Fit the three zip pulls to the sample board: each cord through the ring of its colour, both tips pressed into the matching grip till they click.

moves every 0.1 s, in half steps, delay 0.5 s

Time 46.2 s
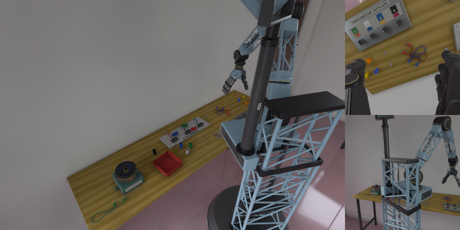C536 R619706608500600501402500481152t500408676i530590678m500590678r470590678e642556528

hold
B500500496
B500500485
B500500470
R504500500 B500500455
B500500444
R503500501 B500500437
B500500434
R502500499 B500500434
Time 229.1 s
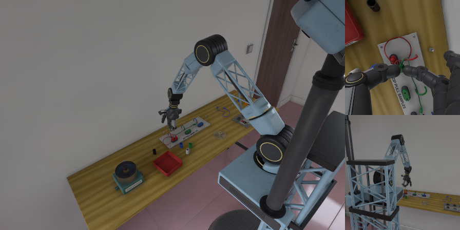C536 R487738533480598493469500595004t500484659i530594677m500511662r470594677e541582476

R541514519488500536500e583538565
R550516522485502543500e583554570
R561518527480502554500e583578580
R563522531481502555500e584594582
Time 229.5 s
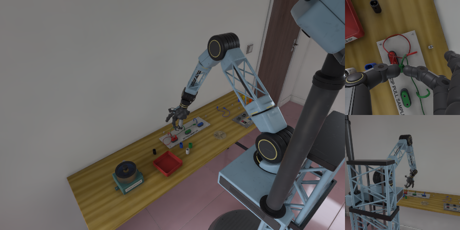C536 R495741537459590487470500595004t500484659i530595676m500511662r470595676e558583490

R553526527485502550500e586598573
R533524514490500535500e571582554
R516524506495500518500e550554532
R506516501e527528516
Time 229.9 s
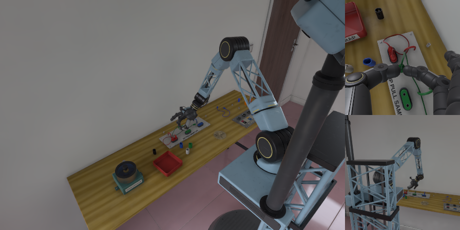C536 R504744541436574478469501595004t500484659i530595676m500511662r470595676e576591504

Rt500512492i500499501m500481487r500499500
R500500500t500509495i500498501m500486492r500498501
Rt500507496m500489493
Ri500499500
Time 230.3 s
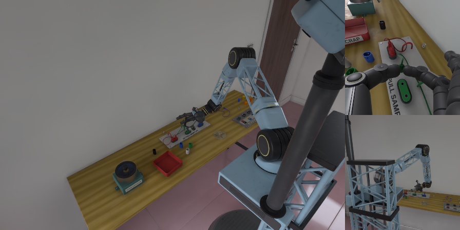C536 R513748546417549472469501595004t500484659i530595676m500511662r470595676e592609518

Rr500501500
R506502501i500501500r500501499
R510506505501500502500
R517510508500500504500
R518514510500500504500
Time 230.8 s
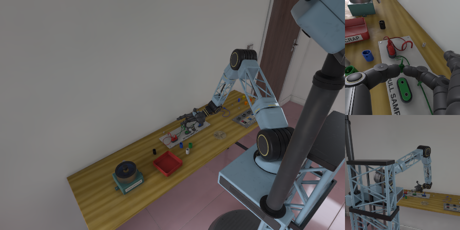C536 R513750546417548472469501595004t500484659i530593677m500511662r470593677e595612520

R514514507
R507510503
R500506500
hold
hold
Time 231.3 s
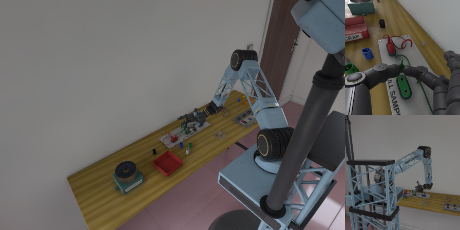C536 R515751547416547473469500595004t500484659i530594677m500511662r470594676e597614521

hold
hold
hold
hold
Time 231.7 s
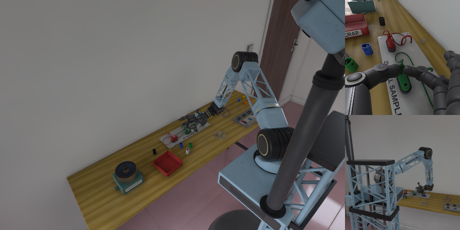C536 R517753548416546473469500595004t500484659i530594677m500511662r470594676e598617522

hold
hold
hold
R501502502
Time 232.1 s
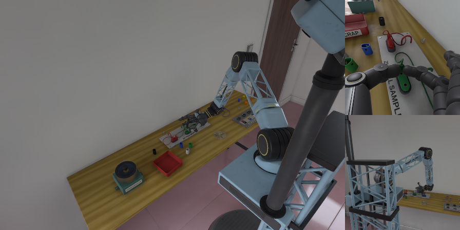C536 R517753548416546473469500595004t500484659i530594677m500511662r470594676e598617522

hold
R503504501
R502504499
R500504500
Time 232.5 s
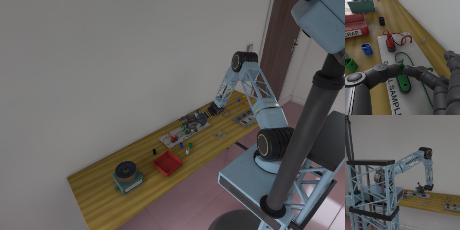C536 R517753548416546473469500595004t500484659i530594677m500511662r470594676e598617522

hold
R500502500
R500504500
hold
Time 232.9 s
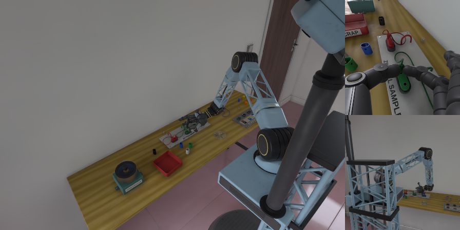C536 R517754548416546473469500595004t500484659i530594677m500511662r470594676e598617523

R499504498t500508495m500488492r500501500
R499504498t500509494i500501500m500486491
R500506500t500510494m500484490
R500506500t500512493m500482489
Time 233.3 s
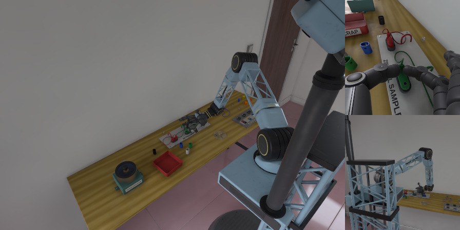C536 R517754548416546473469500595004t500484659i530594677m500511662r470594676e598618523

R500506500t500513492m500480487
Rt500514491m500478485
hold
hold
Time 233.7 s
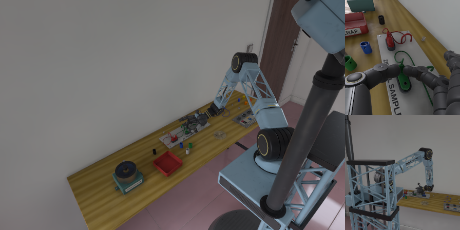C536 R517755548416546473469500595004t500484659i530594677m500511661r470595676e598618523

Rm500478486r500512493
hold
R500502500500500500500r500512493
Rr500512493
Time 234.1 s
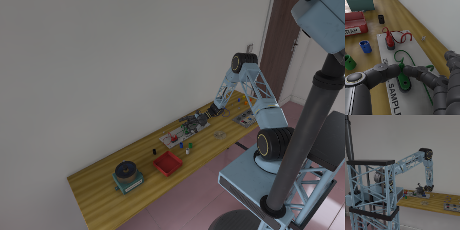C536 R517755548416546473469500595004t500484659i530595677m500511661r470595676e598619523

Rr500512492
Rr500512492
Rr500510492
Rr500508494
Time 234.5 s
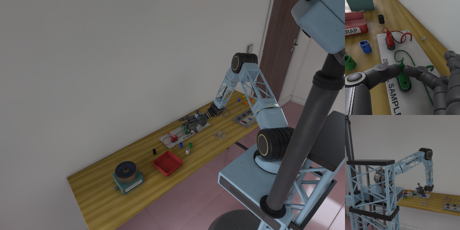C536 R517755548416546473469500595004t500484659i530595677m500511661r470602672e598619523

hold
hold
hold
R501500497
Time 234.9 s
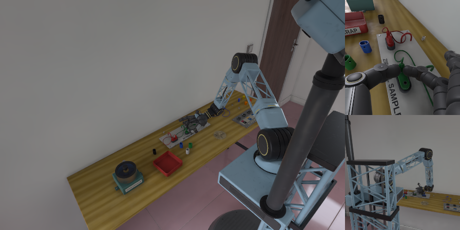C536 R517755548416546473469499595004t500484659i530595677m500511661r470616664e598619523

hold
hold
R500502500
R500504500
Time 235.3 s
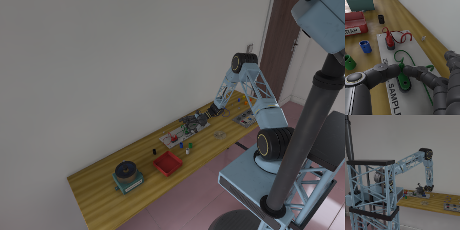C536 R517755548416546473469499595004t500484659i530595677m500511661r470624657e598619523

hold
R500506500
hold
R500506500
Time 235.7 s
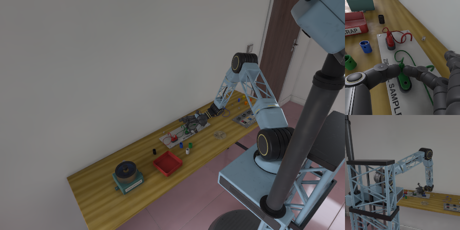C536 R517755548416546473469499595004t500484659i530595677m500511661r470624657e598619523

hold
hold
hold
hold
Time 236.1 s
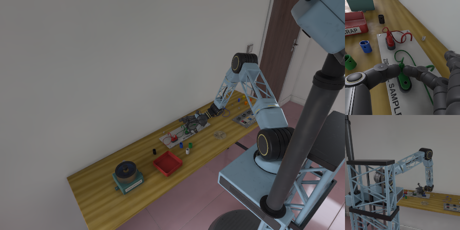C536 R517756548416546473469499595004t500484659i530595677m500511661r470624657e598619523

hold
hold
hold
hold
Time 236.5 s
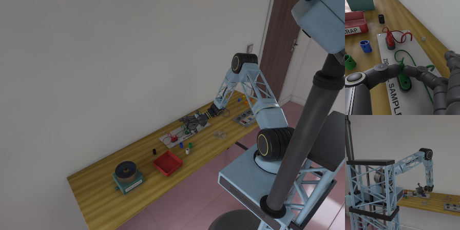C536 R517756548416546473469499595004t500484659i530595677m500511661r470624657e598619523

hold
hold
hold
hold
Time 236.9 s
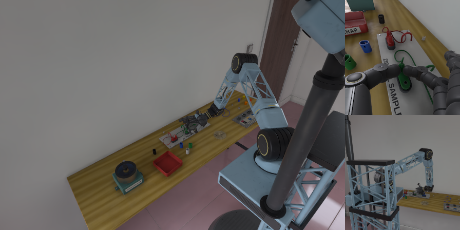C536 R517756548416546473469499595004t500484659i530595677m500511661r470624657e598619523

hold
hold
hold
hold
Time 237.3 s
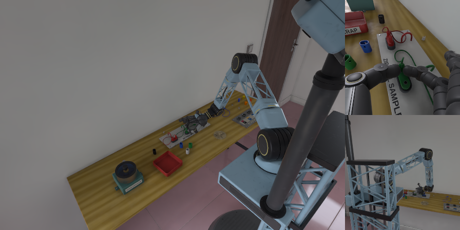C536 R517756548416546473469499595004t500484659i530595677m500511661r470624657e598619523

hold
hold
hold
hold
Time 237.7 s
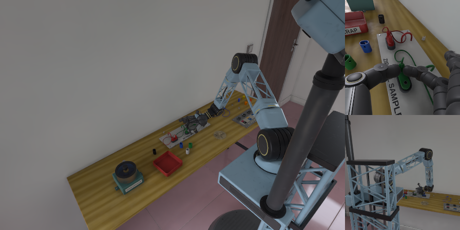C536 R517756548416546473469499595004t500484659i530595677m500511661r470624657e598619523

hold
hold
hold
hold
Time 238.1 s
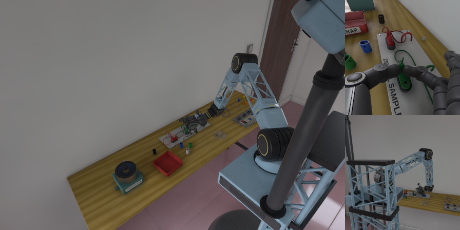C536 R517756548416546473469499595004t500484659i530595677m500511661r470624657e598619523

hold
hold
hold
hold
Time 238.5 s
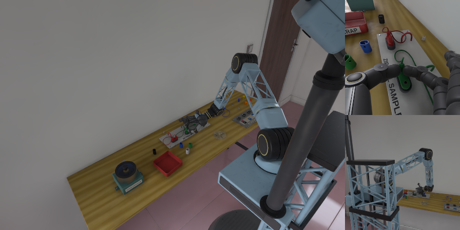C536 R517756548416546473469499595004t500484659i530595677m500511661r470624657e598619523

hold
hold
hold
hold
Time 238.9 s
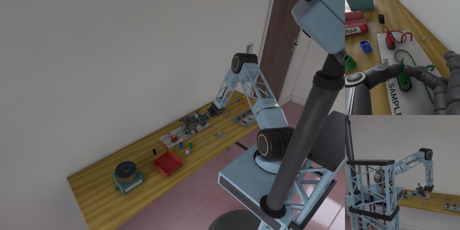C536 R517756548416546473469499595004t500484659i530595677m500511661r470624657e598619523

hold
hold
hold
hold
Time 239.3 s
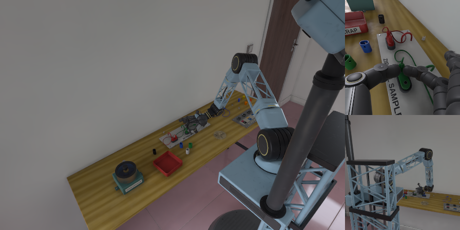C536 R517756548416546473469499595004t500484659i530595677m500511661r470624657e598619523

hold
hold
hold
hold
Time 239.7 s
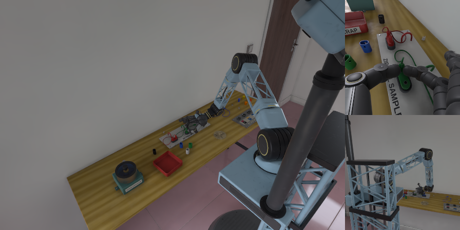C536 R517756548416546473469499595004t500484659i530595677m500511661r470624657e598619523

hold
hold
hold
R500504500
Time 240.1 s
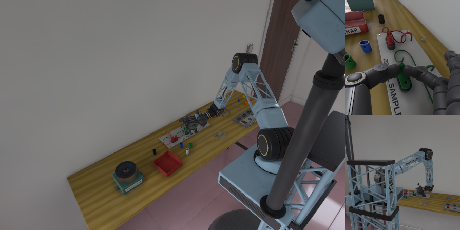C536 R517756548416546473469499595004t500484659i530595677m500511661r470624657e598619523

R499502498
hold
hold
hold
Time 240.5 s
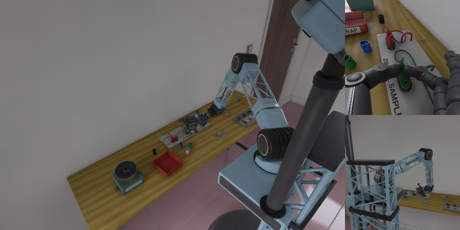C536 R517756548416546473469499595004t500484659i530595677m500511661r470624657e598619523

R500504500500498500500
R500504500500490500500
R500506500500486500500
R500506500500498500500
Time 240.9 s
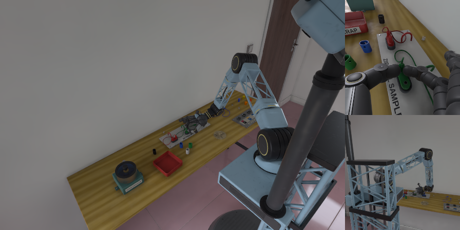C536 R517756548416546473469499595004t500484659i530595677m500511661r470624657e598619523

R501506497500516500500
R501504497500522500500
R501502497500518500500
R502504499500502500500
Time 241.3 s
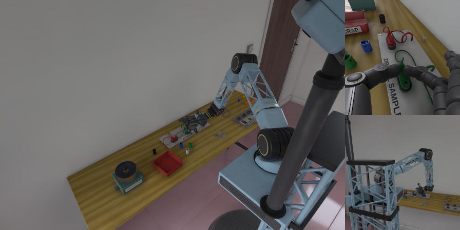C536 R517756548416546471466499594004t500484659i530595677m500511661r470624657e598620524

R501504502499488498500
R499504503501488497500
hold
hold
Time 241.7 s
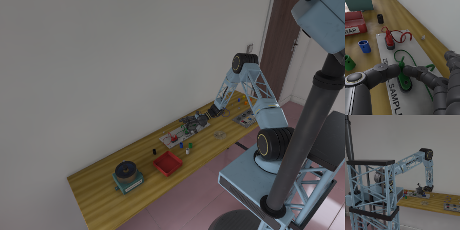C536 R517756548415546476472499596004t500484659i530595677m500511661r470624657e600619523

hold
hold
hold
hold
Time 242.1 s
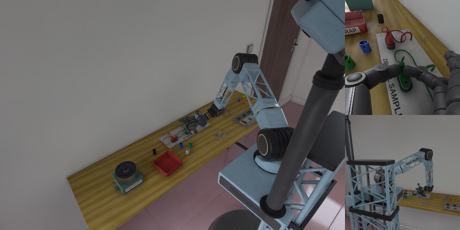C536 R517756548416547473470500595004t500484659i530595677m500511661r470624657e599619523

hold
hold
hold
hold
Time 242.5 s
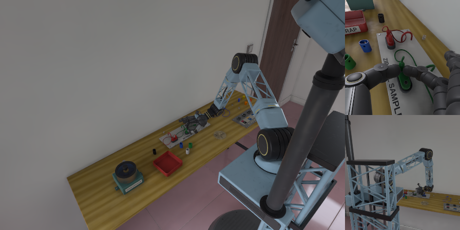C536 R517756548416547473469499595004t500484659i530595677m500511661r470624657e599619523

hold
hold
hold
hold
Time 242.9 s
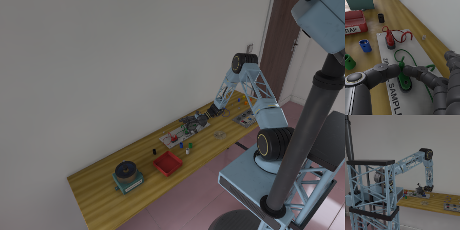C536 R517756548416547473469499595004t500484659i530595677m500511661r470624657e599619523

hold
hold
hold
hold
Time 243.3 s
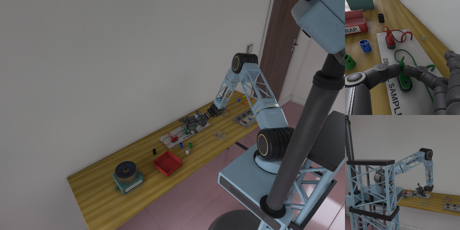C536 R517756548416547473469499595004t500484659i530595677m500511661r470624657e599619523

hold
hold
hold
hold
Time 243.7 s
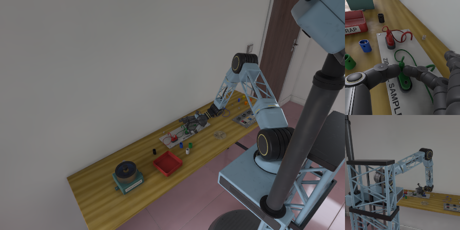C536 R517756548416547473469499595004t500484659i530595677m500511661r470624657e599619523

hold
hold
hold
hold
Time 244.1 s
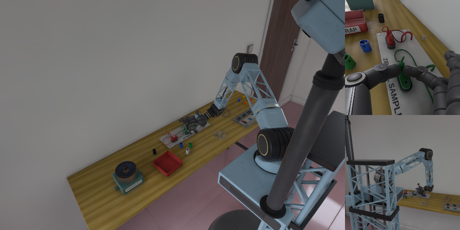C536 R517756548416547473469499595004t500484659i530595677m500511661r470624657e599619523

hold
hold
hold
hold
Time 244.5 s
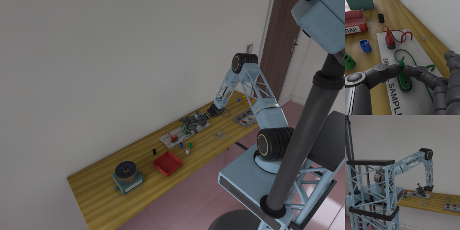C536 R517756548416547473469499595004t500484659i530595677m500511661r470624657e599619523

hold
hold
hold
R501502502498500504500
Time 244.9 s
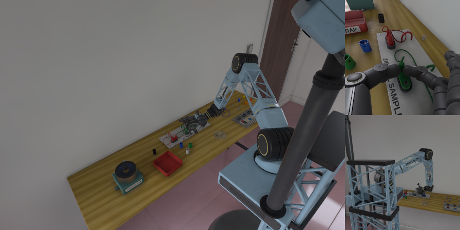C536 R517756548416547473469499595004t500484659i530595677m500511661r470624657e599619523

R501502502498500508500
R503502501499500510500
R503502501498500508500
R501502502497500507500
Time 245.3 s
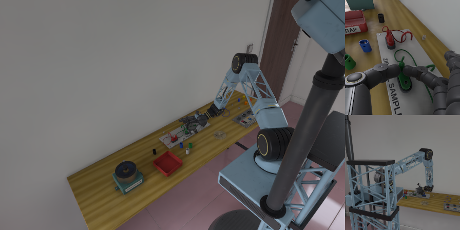C536 R517756548416547473469499595004t500484659i530595677m500511661r470624657e599619523

R498502501499500506500
hold
R500502500
hold
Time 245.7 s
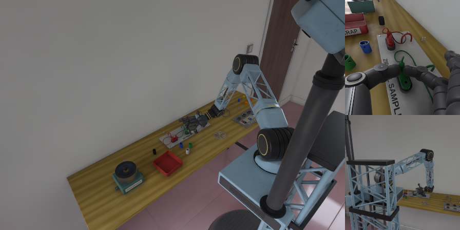C536 R518756548414543473469499595004t500484659i530595677m500511661r470624657e601622525

hold
hold
hold
hold
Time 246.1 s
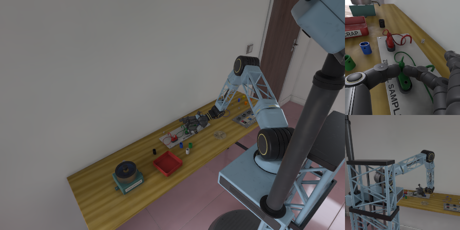C536 R517756548412539472469499595004t500484659i530595677m500511661r470624657e603624525

hold
R500504500
hold
R500506500
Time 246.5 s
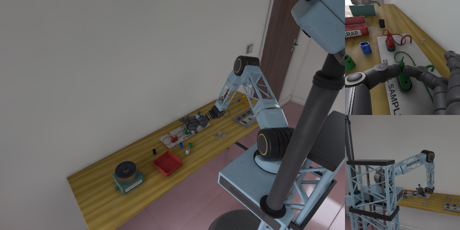C536 R518756548412539472469499595004t500484659i530595677m500511661r470624657e603624525

R500508500
hold
R500508500
hold
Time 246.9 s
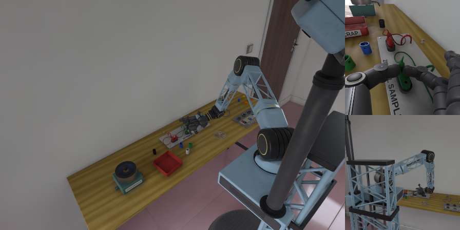C536 R518756548412539472469499595004t500484659i530595677m500511661r470624657e603625525

R500506500
hold
hold
Rt500507496m500488494r500501499
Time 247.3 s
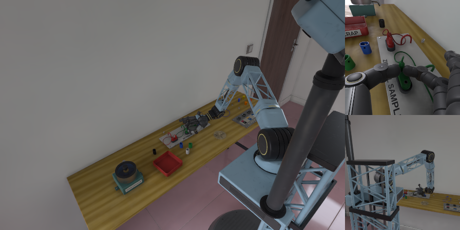C536 R517757548412539472469499595004t500484659i530595677m500511661r470624657e603625526

Rt500501500m500499500r500499500
Rt500499500m500501500r500499500
Rr500501500
Rt500498500m500502500r500501500
Rt500497500i500510495m500505500
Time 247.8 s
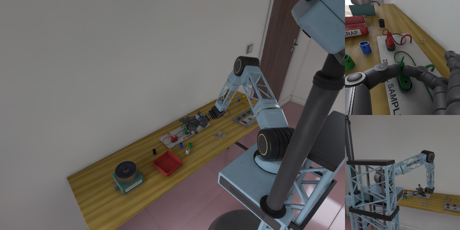C536 R517757548412539472469499595004t500484659i530595677m500511661r470624657e603625526

Rt500496499i500517491m500506499
Rt500498499i500521487r500499500
Ri500517488m500502499r500500499
Ri500510492r500501499
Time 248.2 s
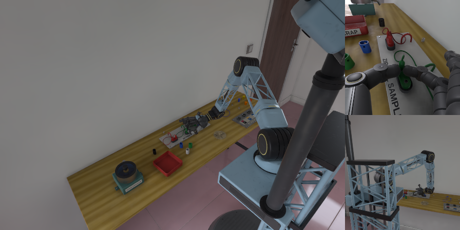C536 R517758548412539472469499595005t500484659i530595677m500511661r470623658e603626526

Ri500509492
R500498500i500509492
R499490498505500490500i500509492e478466488
R496480498513498472500
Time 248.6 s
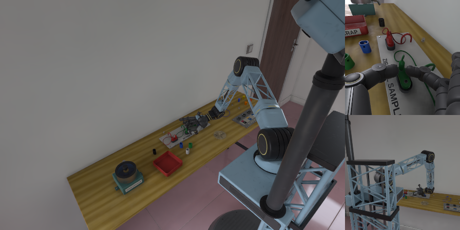C536 R517758548412539472469499595013t500480658i530611668m500517661r470624658e603626526

R492476495522496457500i500505496e439394454
R495484496527496449500i500503497
R496488498527496447500i500501499
R495492496525496446500e397412429
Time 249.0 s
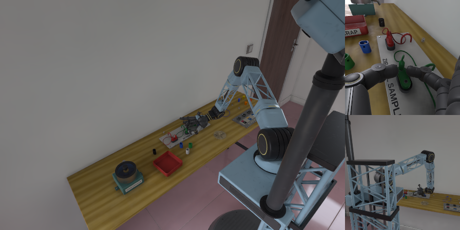C536 R517757548412539472469499595014t500480658i530618663m500517660r470625657e603625526

R493492497525494446500e405428431
R497492499522494450500e412444433
R496492500519496459500e413460440
R494494499515496464500e413474442
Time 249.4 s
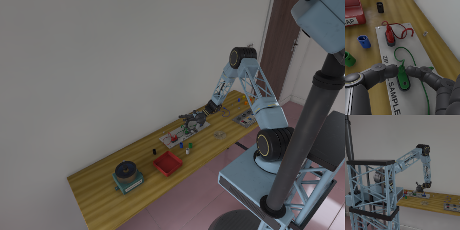C536 R517754548426564478467494594014t500480658i530624657m500517660r470625657e591606517

R496496498514496467500
R497498499514496467500e402490437
R496496498513496465500e402496437
R494496499513496465500e403504434
